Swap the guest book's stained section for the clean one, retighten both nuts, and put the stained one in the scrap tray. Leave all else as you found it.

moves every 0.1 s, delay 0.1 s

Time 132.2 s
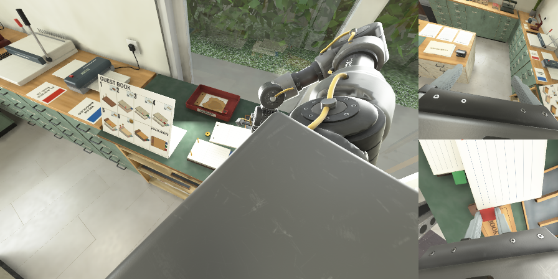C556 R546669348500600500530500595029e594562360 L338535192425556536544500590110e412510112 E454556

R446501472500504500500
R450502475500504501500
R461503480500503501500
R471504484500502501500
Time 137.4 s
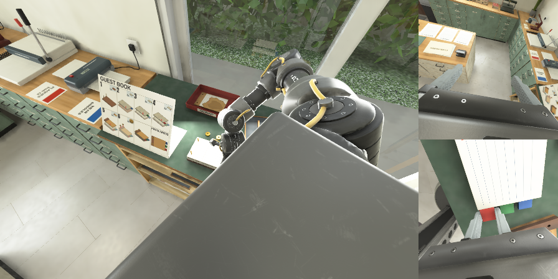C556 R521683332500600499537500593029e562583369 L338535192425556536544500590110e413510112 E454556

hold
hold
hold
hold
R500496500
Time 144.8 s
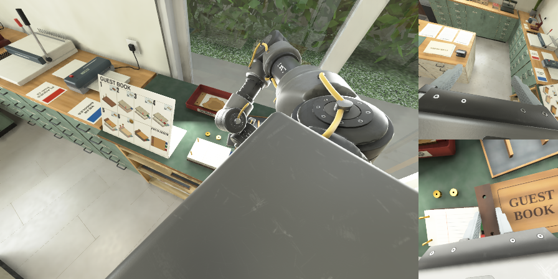C556 R531667352509592537597501476033e549572374 L338535192425556536543501590110e413510112 E454556

R439499507500506499500e428481495
R439499508500506500500e443484492
R439500507500506500500
R445502507500505500500
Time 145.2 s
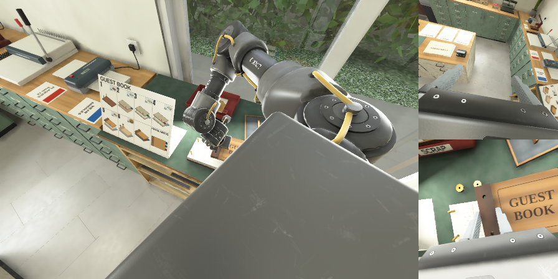C556 R508667355513592537595500468033e520566374 L338535192425556536543500590110e412510112 E454556

R455503505500504500500
R470504503500503500500
R482504502
R493503501
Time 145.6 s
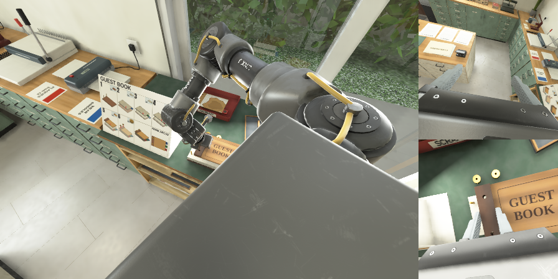C556 R492668357515592536593500463033e508565370 L338535192425556536544500590110e413510112 E454556

hold
hold
hold
hold
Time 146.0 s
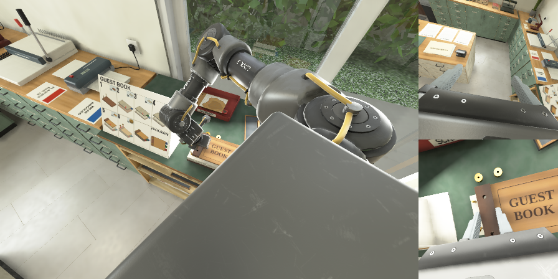C556 R491669357514592536593500463033e507566369 L338535192425556536544500590110e412510112 E454556

R500499499
hold
hold
hold
R497500502
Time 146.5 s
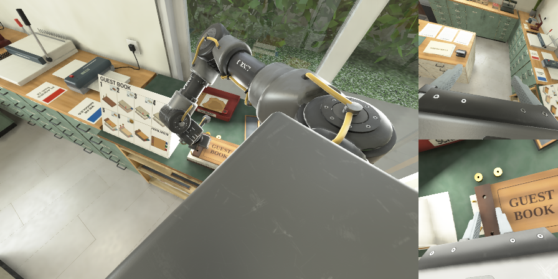C556 R491669357514592536593500463033e507566369 L338535192425556536544500590110e412510112 E454556

R492501504
R485502506
R481503507
R482504507
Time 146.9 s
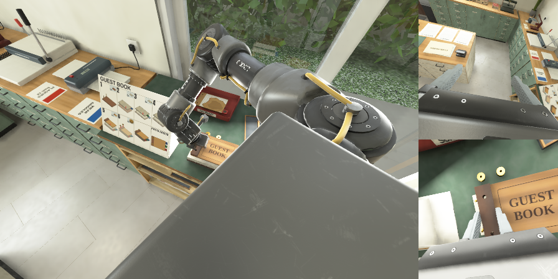C556 R488669358515592536593500463033e506566369 L338535192425556536544500590110e412510112 E454556

R487506505
R493507503
R498508501
R500508500
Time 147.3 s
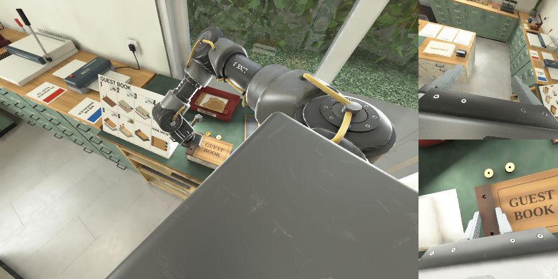C556 R483672361515592536593500463033e503567368 L338535192425556536544500590110e413510112 E454556

R501508500
R500506500
R500504500
R500502500
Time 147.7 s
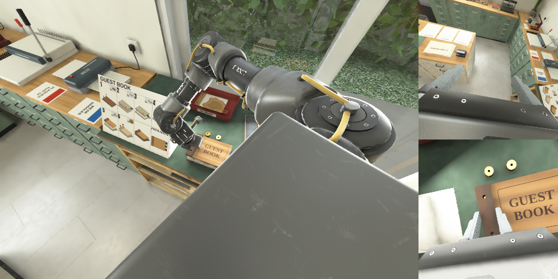C556 R483675361514592536593500463033e503569367 L338535192425556536544500590110e412510112 E454556

hold
hold
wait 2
R500501500
R500504500
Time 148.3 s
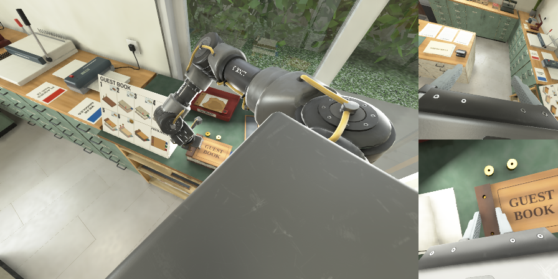C556 R483675361514592536593500463033e503570367 L338535192425556536544500590110e412510112 E454556

R500507499e497503498
R500508500e497503498
R500506500
R501504500500501500519
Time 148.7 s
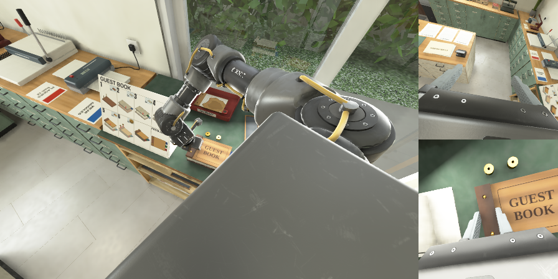C556 R483678361514592536593500463033e502571366 L338535192425556536544500590110e412510112 E454556

hold
hold
hold
R500500500
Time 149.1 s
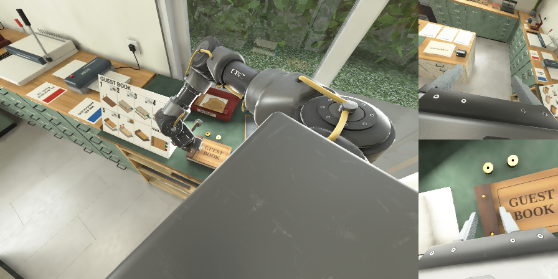C556 R483679361515592536592500462052e502572366 L338535192425556536544500590110e412510112 E454556

hold
hold
R500495500
R501490500
R502483501499499500500
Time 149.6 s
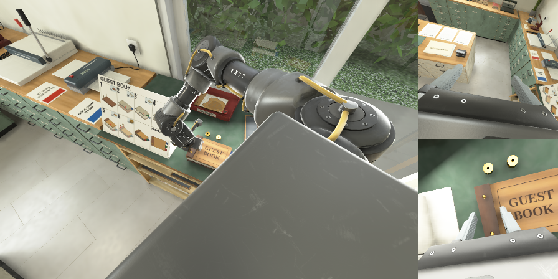C556 R483678361515592536592500462052e502572366 L338535192425556536544500590110e412510112 E454556

R503478502498497499500
R507477505497494499500
R512481507495491498490
R518490511493487498500
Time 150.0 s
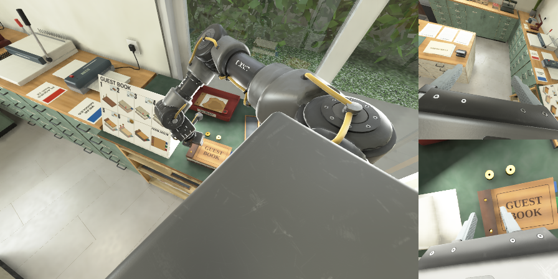C556 R485670362514593534594498467052e505566369 L338535192425556536544500590110e413510112 E454556

R522496514491484497500
R525501515490482497500e551498514
R525502515490481498500e555500512
R526502515490481499500e558505508
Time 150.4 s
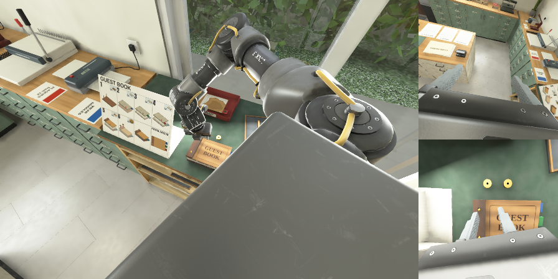C556 R493668367511596526599492488042e520561374 L338535192425556536544500590110e412510112 E454556

R526501515490481499500e554502505
R526502515491481499500
R524503515491480500500
R522506514491480501500
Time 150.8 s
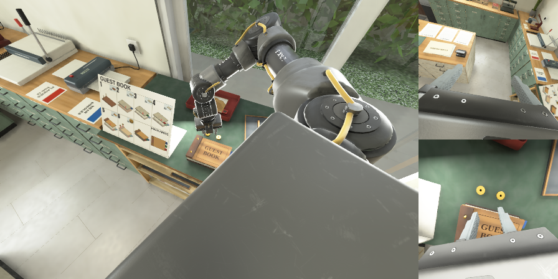C556 R502669372507598516599491514042e540562377 L338535192425556536544500590110e412510112 E454556

R520510512491480501500
R517515510492481502500
R514519508493482502500
R510518505494484502500
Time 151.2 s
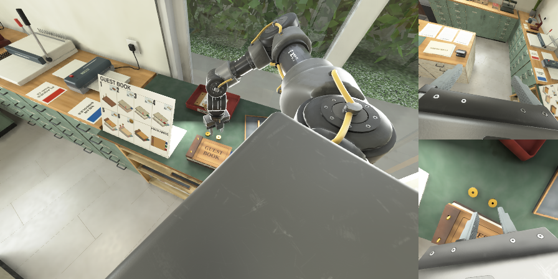C556 R510673377503600506592495540042e552562376 L338535192425556536544500590110e412510112 E454556

R508515504495487502500e509511497
R505510502497492501500e509510497
R503506501498496501500e505507498
Re500501500
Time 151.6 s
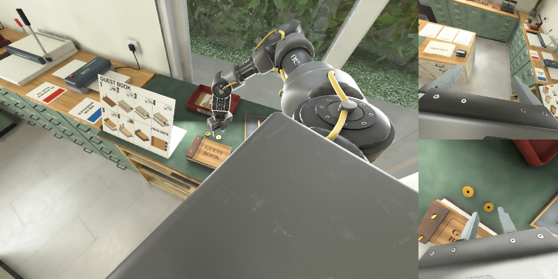C556 R512679378501600500585500553042e556566375 L338535192425556536544500590110e412510112 E454556

R501501500
hold
hold
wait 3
R500504500
